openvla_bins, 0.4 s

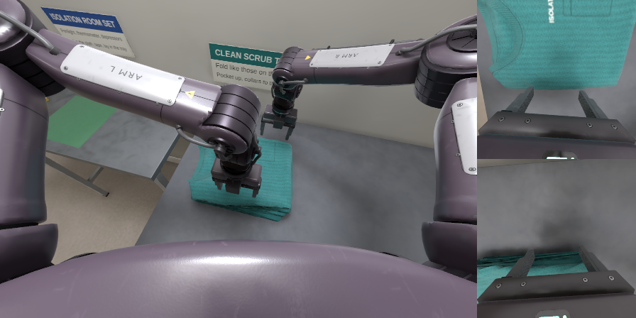R 144 -99 677, -1 54 84, 97 21 -12, 90. L -4 85 486, 0 54 84, 97 19 -13, 90. Base. Head 0 57. Camera 602, 0 -54 -84

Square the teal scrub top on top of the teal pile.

127 131 132 128 129 127 208 128 128 128 128 128 128 209 128 128 128 128 128
